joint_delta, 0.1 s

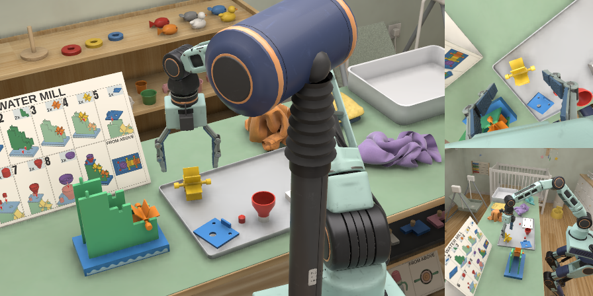R joints 6 45 36 79 -28 64 -135, 589 163 105, 1 0 -100, -19 -98 0, 114. Torso joints 274. Base. Camera -823 464 1070, 81 -22 -54, -29 -96 -3

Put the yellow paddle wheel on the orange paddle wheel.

R504514502501489489471500
